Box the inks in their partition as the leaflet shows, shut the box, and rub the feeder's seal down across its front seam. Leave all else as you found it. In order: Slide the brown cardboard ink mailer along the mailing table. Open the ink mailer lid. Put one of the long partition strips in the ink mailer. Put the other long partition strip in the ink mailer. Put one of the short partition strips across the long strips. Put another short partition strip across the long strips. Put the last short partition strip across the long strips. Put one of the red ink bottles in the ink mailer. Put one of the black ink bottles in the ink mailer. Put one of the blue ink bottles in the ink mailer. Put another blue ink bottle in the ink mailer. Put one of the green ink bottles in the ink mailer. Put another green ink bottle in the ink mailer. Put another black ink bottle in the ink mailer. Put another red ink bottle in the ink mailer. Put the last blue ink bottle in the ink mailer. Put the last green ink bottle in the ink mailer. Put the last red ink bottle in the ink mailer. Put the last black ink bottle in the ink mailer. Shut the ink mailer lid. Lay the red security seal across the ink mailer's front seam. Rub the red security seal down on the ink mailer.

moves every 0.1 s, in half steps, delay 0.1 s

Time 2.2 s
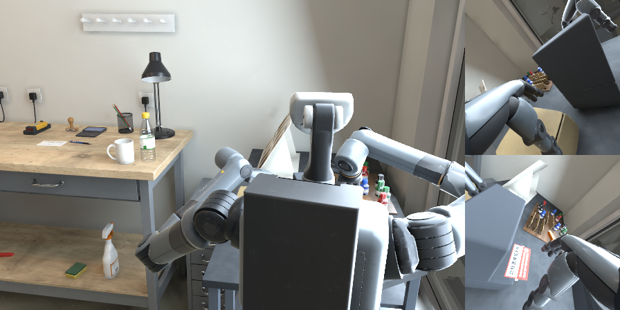C519 R586639553500600500535500594096t517487622i529606624m506607625r482607621e653602483 L528648581519597514421524444096t517513622i529394623m506393625r482393621e446654506

L495534504499498498500
L499530509
L504518518500500500500
L505506526
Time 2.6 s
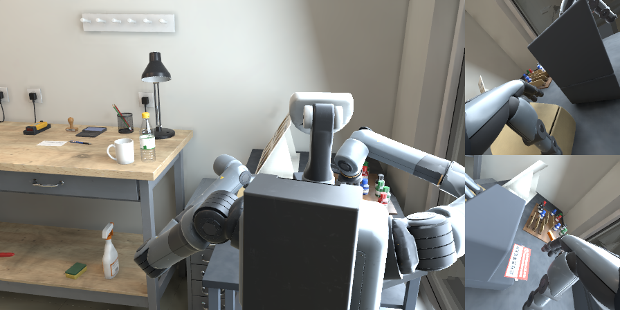C519 R586639553500600500535500594096t517487622i529606624m506607625r482607621e653602483 L528654583520597514422525443096t517513622i529394623m506393625r482393621e446656504

L508500540
L511500554
L513500566
L512500570
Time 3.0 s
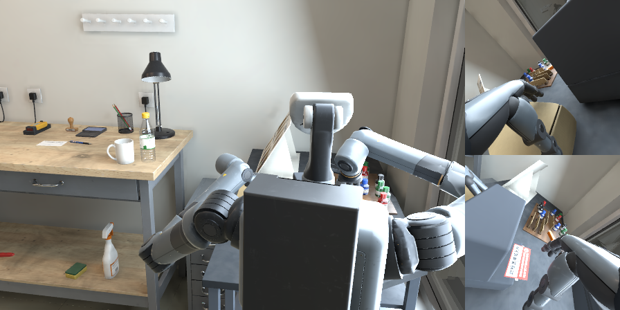C519 R586639553500600500535500594096t517487622i529606624m506607625r482607621e653601483 L530654592520597514421524443096t517513622i529394623m506393625r482393621e450653512

L512500570
L514500569500500500500
L515500571
L514500569
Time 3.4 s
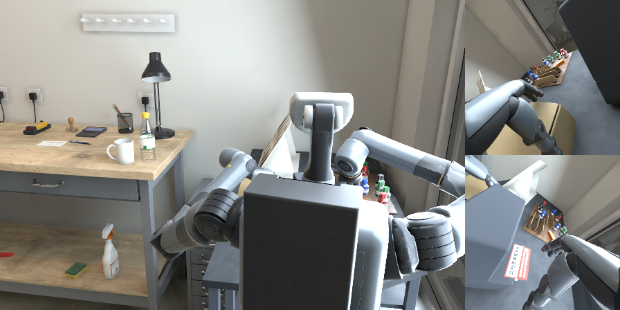C519 R586639553500600500535500594096t517487622i529606624m506607625r482607621e653601483 L532654607519597514421524443096t517513622i529394623m506393625r482393621e458649522

L511500560502500499500
L508500546
L508500533
L505494526
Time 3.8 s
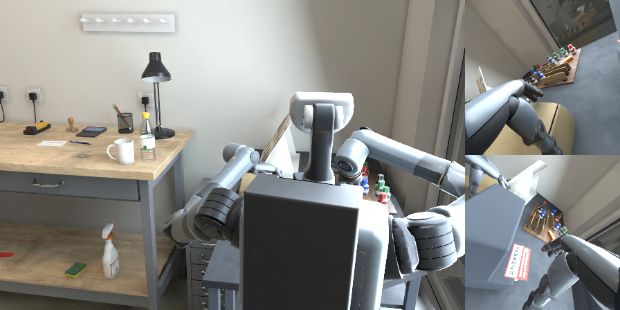C519 R586639553500600500535500594096t517487622i529606624m506607625r482607621e653601483 L534655620520597514421524443096t517513622i529394623m506393625r482393621e464646529

L501480510500500500500
L499466496
L498456494
L499454496
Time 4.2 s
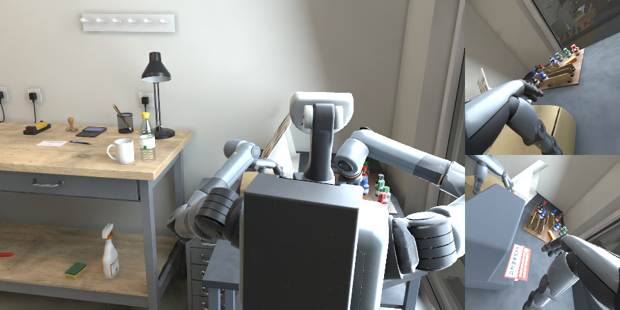C519 R586639553500600500535500594096t517487622i529606624m506607625r482607621e653602483 L534648621520597514421524443096t517513622i529394623m506393625r482393621e464643531

L499470498
L500490500
hold
hold
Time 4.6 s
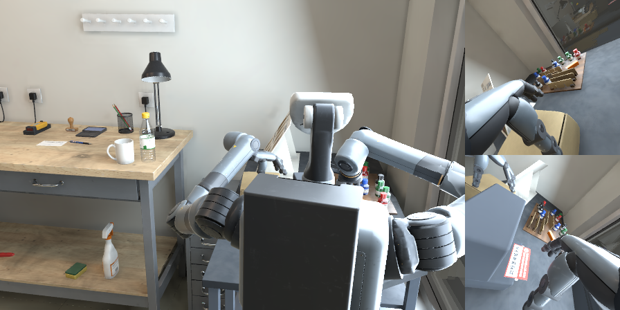C519 R586639553500600500535500594096t517487622i529606624m506607625r482607621e653602483 L534644621520597514422524443096t517513622i529394623m506393625r482393621e464641532

hold
R500496500 L501498497
R500490500e500492500 L500492500e504496499
R500480500e500480500 L500480500e504484499
R499472498e500470500 L500470500e502472499
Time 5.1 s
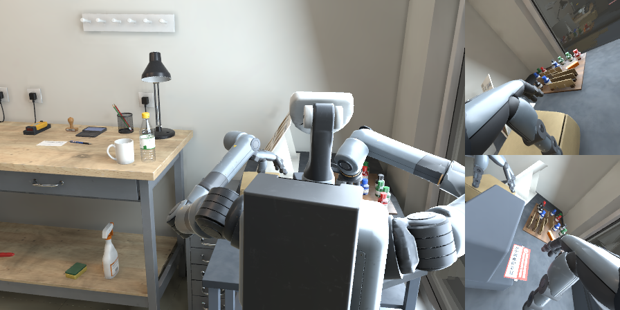C519 R586637553500600500535500594096t517487622i529606624m506607625r482607621e653599483 L534643621520597514422524443096t517513622i529394623m506393625r482393621e465640532

R499464498e500462500 L499462498e500464500
R499454498e500458500 L499454498e500458500
R500446500e500452500 L500446500e501452502
R500448500e500452500 L500448500e501452502
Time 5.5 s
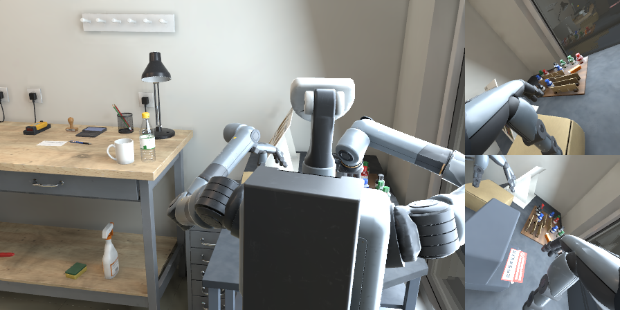C519 R586627553500600500535500594096t517487622i529606624m506607625r482607621e653590483 L534632621520597514422524443096t517513622i529394623m506393625r482393621e465631532

R500452500e500454500 L500452500e498454501
R500460500e500460500 L500460500e499460498
R500462500e500460500 L500462500e499460498
R500460500e500458500 L500460500e499460498
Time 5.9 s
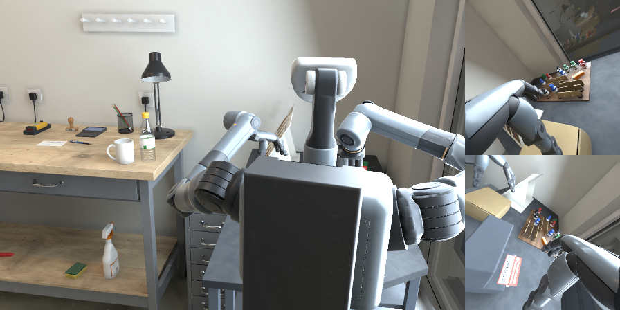C519 R586618553500600500535500594096t517487622i529606624m506607625r482607621e653581483 L534624621520597514422524443096t517513622i529394623m506393625r482393621e465621533

R499456498e500458500 L500456500e500458500
R499458498e500458500 L499458498e500458500
R500458500e500458500 L501458497e499458498
R500456500e500456500 L500456500e500458500
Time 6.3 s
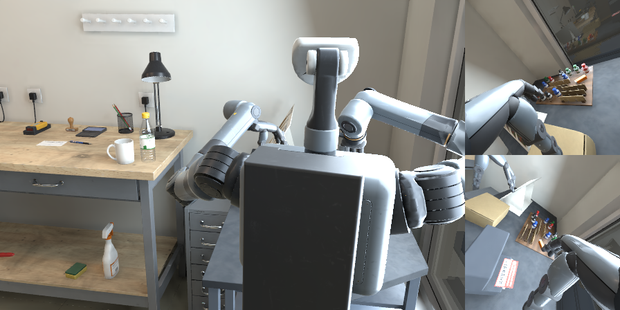C519 R586608553500600500535500594096t517487622i529606624m506607625r482607621e653572484 L534613621520597514422524443096t517513622i529394623m506393625r482393621e465612533

R500458500e500458500 L500460500e500460500
R502460499e500460500 L500460500e500460500
R500460500e500460500 L500458500e500458500
R500458500e500458500 L500458500e500458500
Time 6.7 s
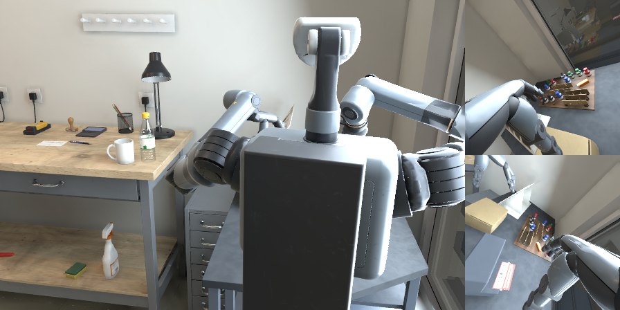C519 R586600553500600500535500594096t517487622i529606624m506607625r482607621e653563483 L534605621520597514422524443096t517513622i529394623m506393625r482393621e465603533

R500460500e500460500 L500460500e499460498
R500460500e500460500 L500460500e499460498
R499458498e500458500 L500458500e500458500
R499458498e500458500 L499458498e500458500
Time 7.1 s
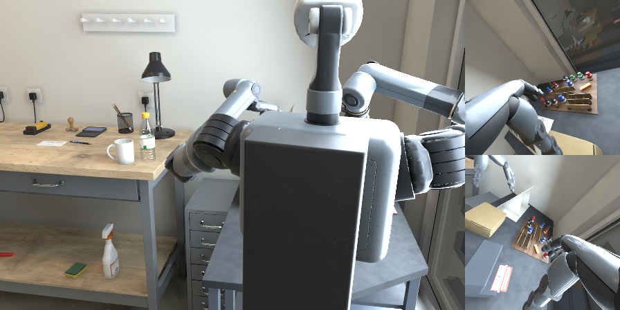C519 R586590553500600500535500594096t517487622i529606624m506607625r482607621e653554483 L534595621520597514422524443096t517513622i529394623m506393625r482393621e465594533

R500458500e500458500 L499458498e499458498
R500462500e500458500 L500462500e499458498
R500470500e502462499 L500470500e499462496
R500480500e502474499 L500480500e499476498
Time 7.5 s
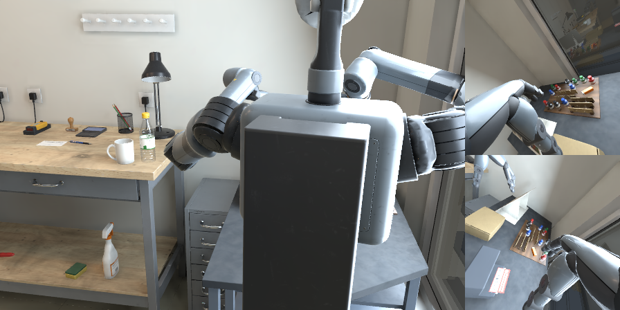C519 R586582553500600500535500594096t517487622i529606623m506607625r482607621e653545483 L534587621520597514422524443096t517513622i529394623m506393625r482393621e465585532

R500490500 L502490499e500490500
hold
hold
hold
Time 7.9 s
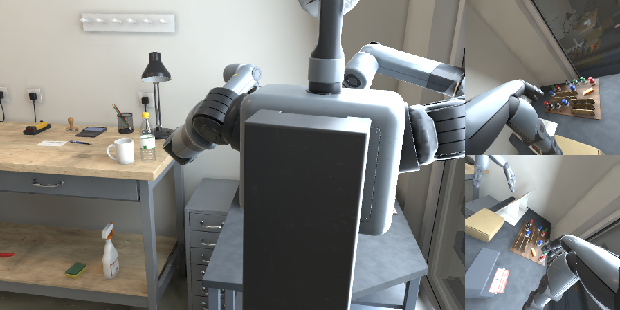C519 R586581553500600500535500594096t517487622i529606624m506607625r482607621e653543483 L534586621520597514422524443096t517513622i529394623m506393625r482393621e465584532

hold
Lt501499500i500499500
Lt523485503i501493497m500495499r500499500
Lt552456495i502478487m500484496r499490497
Lt558427476i504469479m500469489r498480491
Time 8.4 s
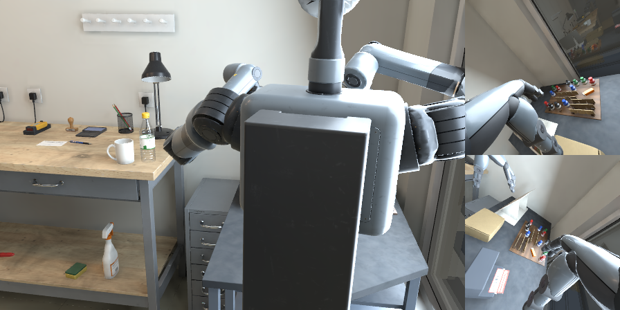C519 R586581553500600500535500594096t517487622i529606624m506607625r482607621e653543483 L534586621520597514422524443095t543497624i530386620m506386623r482390620e465584532

Lt529412457i503472477m500467485r498476486
Lt491425457i502484486m500473482r497476482
Lt477455474i501493493m500487489
Lt488487493i500497496r499495496
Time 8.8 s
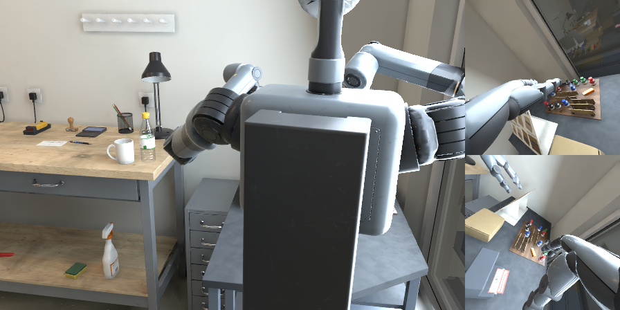C519 R586581553500600500535500594096t517487622i529606623m506607625r482607621e653543483 L534586621520597514422524443031t568403576i533361601m506350605r479360602e465584532

Lt496503504i499512511m500512509r501505504
Lt494516512i495544526m500552522r504535519
Lt484529512i492574524m500592500r507580506
Lt473540505i493572511m500585465r507587471
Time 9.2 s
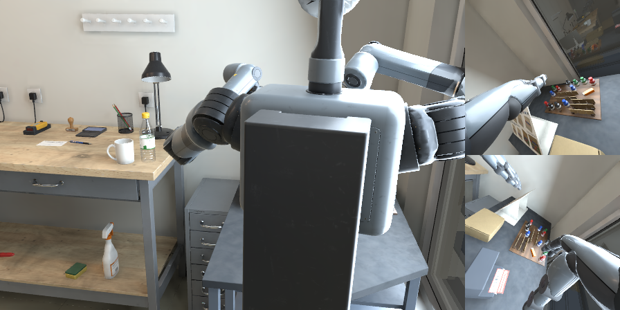C519 R586581553500600500535500594096t517487622i529606623m506607625r482607621e653543483 L534586621520597514422524443006t560409584i530389621m506385623r481383616e465584532

Lt469539496m500550451r504558448
Lr501520460
Lt486514494
Lt490507494i500498500m500501497r500501495
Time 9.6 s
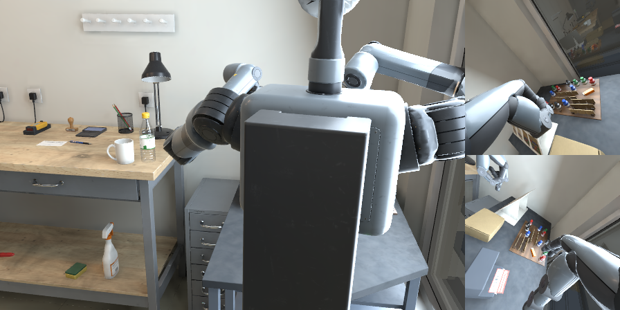C519 R586581553500600500535500594096t517487622i529606623m506607625r482607621e653543483 L534586621520597514422524443000t535452587i523457622m506456576r487460569e465584532

Lt491503494i500497501r500500498
Rm500491501r500497501 Lt491503496i501492503
Rm500466493r502477499 Lt491503495i501489504
Rm500445472r505443481 Lt492504496
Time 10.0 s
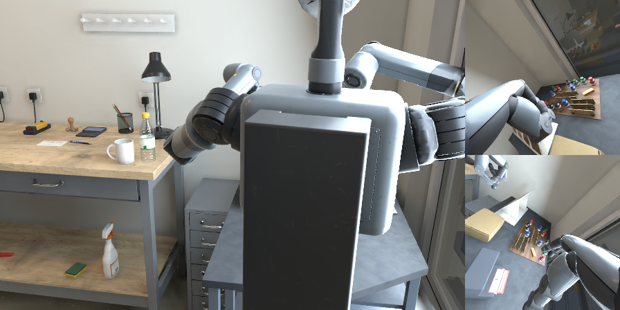C519 R586581553500600500535500594095t517487622i529606623m506593624r483599622e653543483 L534586621520597514422524443000t534455586i523462620m506456575r487460567e465584532

Ri500499500m500451458r504441456 Lt492503495i501488505
Rm500474463r502463451 Lt492503496i501487505
Lt492503495
Rm500497492 Lt493504496
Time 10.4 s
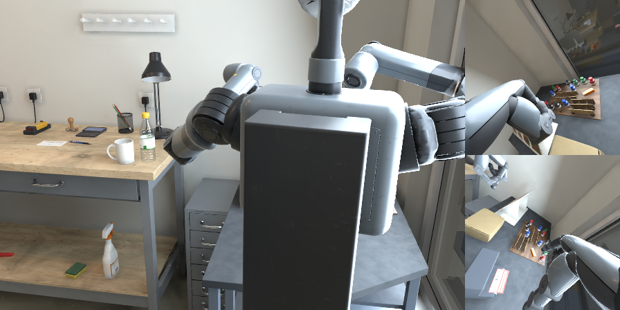C519 R586581553500600500535500594071t517487622i529605624m506545582r487540576e653543483 L534586621520597514422524443000t534456585i523463619m506456575r487460567e465584532

Rm500499495r500500495 Li501485506
R496500495t500504501i499491501m500500496r500500496 L500498494t493504496
R486506486503500501500t500509502i499486502 L500494475499502498500
R468512471505500502500t500510501i499485501r500500499 L501490449499504496500t493505496
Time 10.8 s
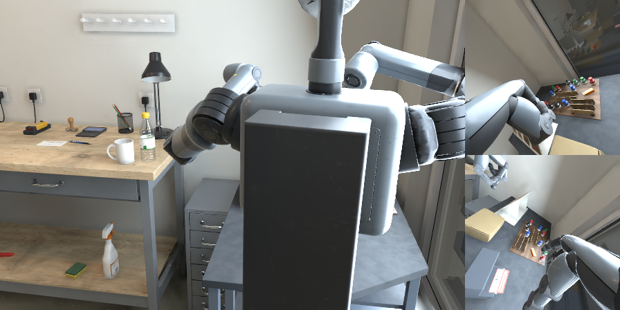C519 R585581552500600500535500594065t517490623i528599625m506544575r487540567e653543483 L535586620520597514421524443000t535456585i523464619m506456575r487460567e464585531

R447520451509500501500t500512500i499487500 L502484416497506497500t494504496
R431526437511502502500t500512500i499489500 L502480391496508495500t497502497
R427528432511502502500t500512500i499489500 L501476379496508495500t498500498i500498500
R434526439511500502500t500514500i499488500 L503478376494510496500t498500498i500499500
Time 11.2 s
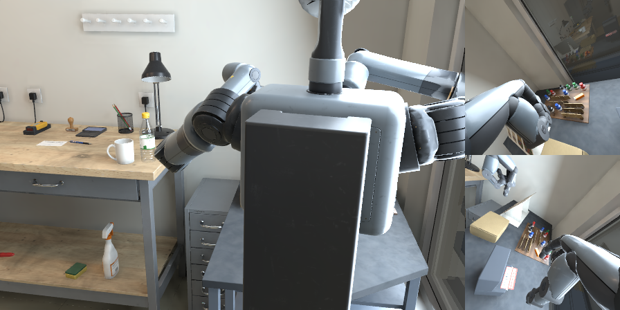C519 R571586540498600508536493593039t517506624i527581625m506544575r487540567e649545488 L536582598524596511419526447000t528459582i524451625m506456575r487460567e456590522

R450520454507500502500t500512500i499490500e470518530 L506480379494510494500t498499498i500500499
R469512473504500501500t500510500 L507482394494508496500t498500499i500498501
R487506488t500508500i500497500 L506486421495506498500
Rt500502500i499493499 L504490452497504497500t499499498i500497501
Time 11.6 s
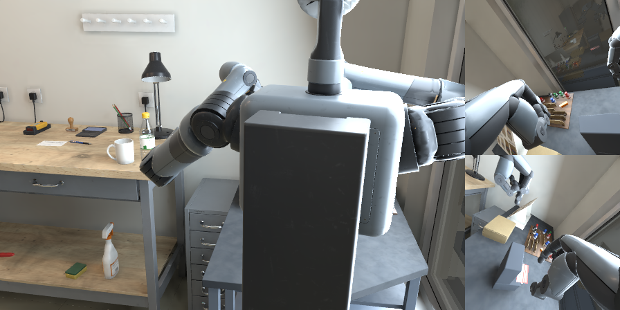C519 R564589533498599513536489593021t517520624i526571625m506544575r487540567e645548493 L537578575528596506417527451000t525459582i524452624m506456575r487460567e450594514

Rt500498500i500499500 L503498478t499498498i500499500
Rt500502500i500501500 Li500501500
Lt500499499i500499500
Lt500499499i500499500
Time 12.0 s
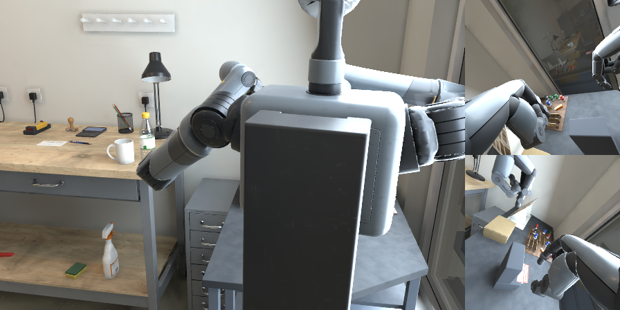C519 R564590533498599513536489593020t517520624i526569625m506544575r487540567e645548493 L538578572529596505417528451000t524457581i523453624m506456575r487460567e450595513

Lt500499499 B498500500
L500498500 B488500501
Lt499499500i500501500 B472500502
B458500503
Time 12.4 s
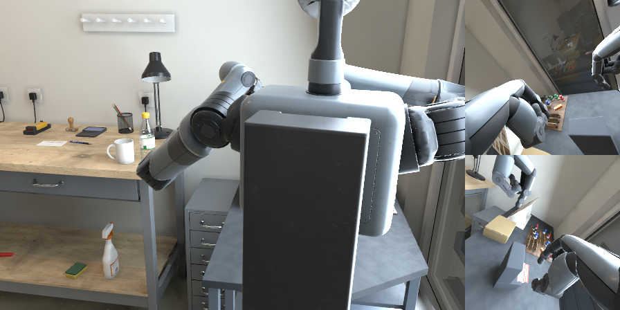C519 R563590532497599512536490593018t517523624i526570625m506544575r487540567e643548487 L537578571529596505417527451000t524457581i524452624m506456575r487460567e448594508

B451500503
R494494483 B451500503
B459500503
B474500502
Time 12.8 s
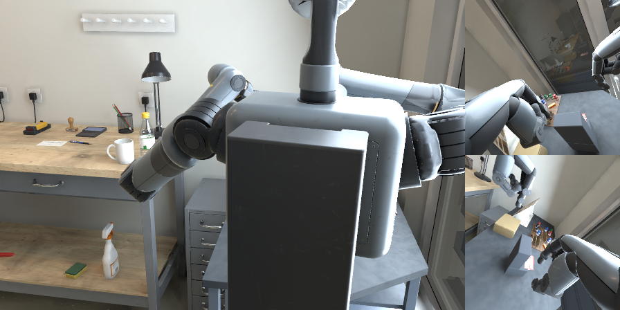C519 R554589507498599513535488593018t517523624i526570625m506544575r487540567e636548469 L527577546529595506418528451000t523456581i524452624m506456575r487460567e440594488

B490500502
B499500504
B502500510
B501500517
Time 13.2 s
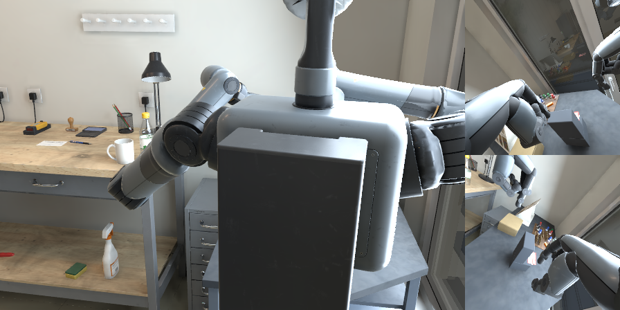C519 R553590509497599512533490594018t517523624i526570625m506544575r487540567e634548469 L526578547529596506418528449000t523456581i524452624m506456575r487460567e439594484

B500500525
L493496492 B499500531
B500500537
R499502504 B500500542
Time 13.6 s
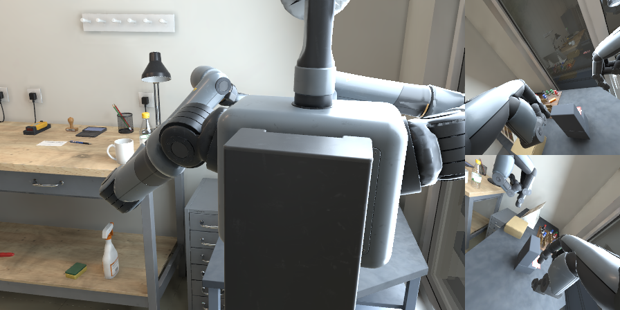C519 R543589509496599512525489596018t517523624i526570625m506544575r487540567e628548478 L513577544528596509423528443000t523456581i524452624m506456575r487460567e432594476

R499502504 B500500548
B500500553
B500500558
B500500563
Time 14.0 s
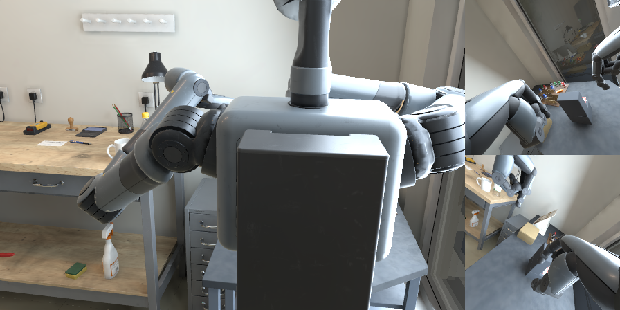C519 R527590511494599511510489599018t517523624i526570625m506544575r487540567e616548493 L492578541527596513433528431000t523456581i524452624m506456575r487460567e423594460

L497500499 B500500568
B500500572
R498500501 B500500575
B500500578
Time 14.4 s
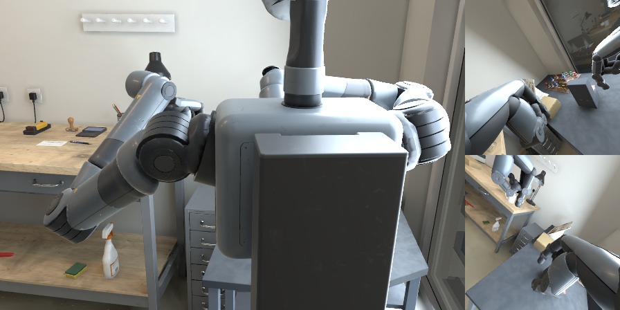C519 R509590509492599510491489599018t517523624i526570625m506544575r487540567e597548510 L468578532524596517447528420000t523456581i524452624m506456575r487460567e415595437

B500500581
B500500583
B500500585
B500500586
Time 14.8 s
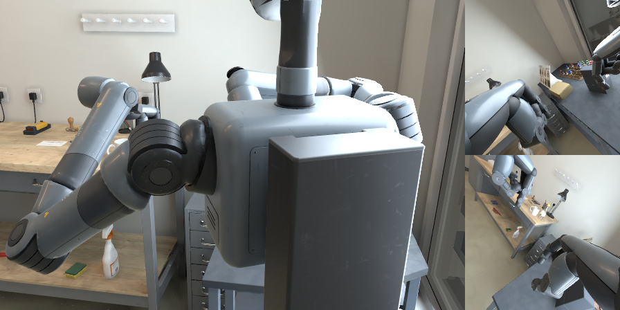C519 R485590501490599508468489594018t517523624i526570625m506544575r487540567e570548523 L440578514519596523467528410000t523456581i524452624m506456575r487460567e411595409

B500500587
B500500586
B500500585
B500500584
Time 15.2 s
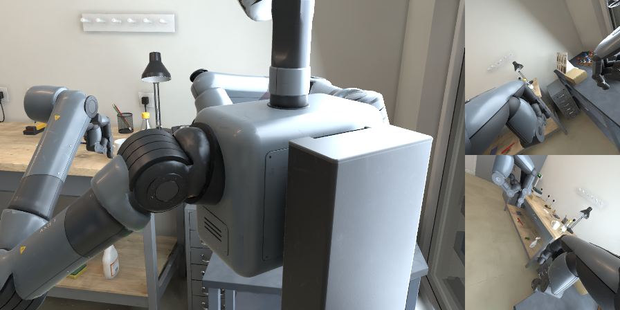C519 R461590485488599505442489581018t517523624i526570625m506544575r487540567e540548530 L414578485512596527495528404000t523456581i524452624m506456575r487460567e415595379

B500500584
B500500582
B500500578
B500500575
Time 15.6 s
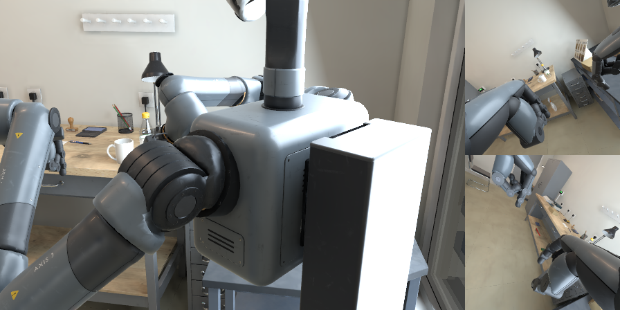C519 R446590469488599502426489567018t517523624i526570625m506544575r487540567e510548530 L401578459506596529515528405000t523456581i524452624m506456575r487460567e426595353

B500500572
B500500568
B500500563
B500500558
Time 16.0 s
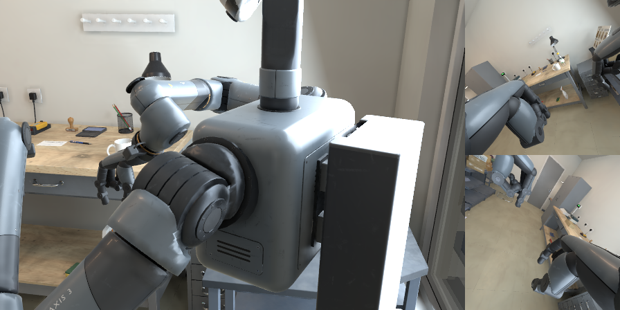C519 R434590449487599499413489548018t517523624i526570625m506544575r487540567e486548523 L393578428499596530537528411000t523456581i524452624m506456575r487460567e440595333

B500500553
B500500548
L501500502 B500500542
R501500504 B500500536
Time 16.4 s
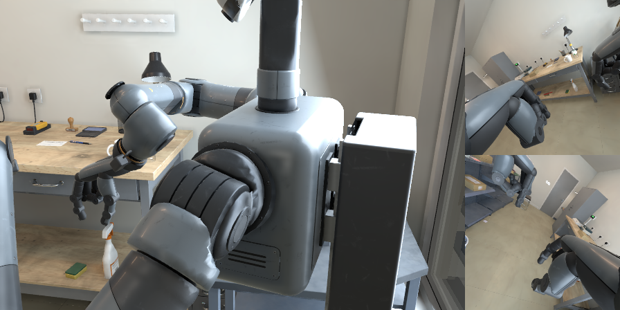C519 R430590434488599498407489534018t517523624i526570625m506544575r487540567e469548516 L391578408494596529550528418000t523456581i524452624m506456575r487460567e452595321

B500500529
B500500523
L501498504 B500500517
B500500511
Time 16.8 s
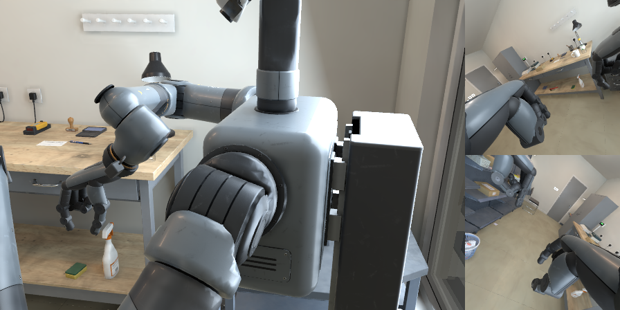C519 R428590428488599497405489528018t517523624i526570625m506544575r487540567e462548512 L392578398492596529555528422000t523456581i524452624m506456575r487460567e459595316

L501500502
hold
hold
hold
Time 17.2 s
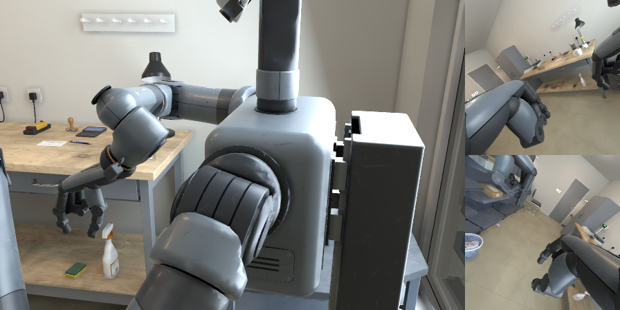C519 R428590427488599497404489526018t517523624i526570625m506544575r487540567e461548511 L392578397492596528556528422000t523456581i524452624m506456575r487460567e460595315

hold
L500500500
hold
hold
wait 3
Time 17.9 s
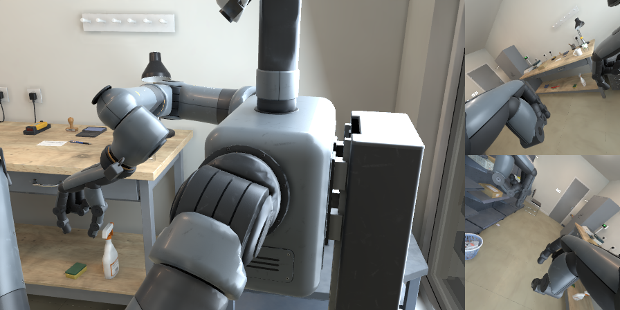C519 R428590427488599496404489526018t517523624i526570625m506544575r487540567e461548511 L392578397492596528556528422000t523456581i524452624m506456575r487460567e460595315

B502500500
B509500500
B519500500
B529500500
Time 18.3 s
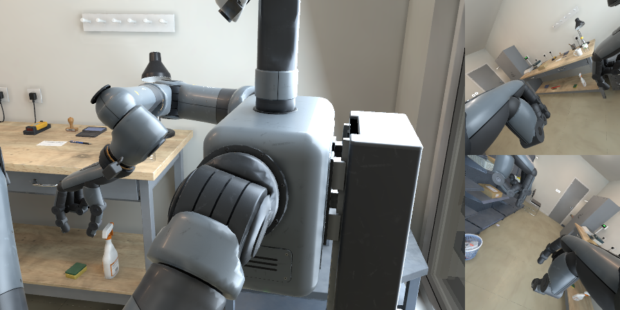C519 R426589427487599497404489526018t517523624i526570625m506544575r487540567e457548512 L390577398491595529556528422000t523456581i524452624m506456575r487460567e456595316

B538500499
B546500498
B553500498
B559500498
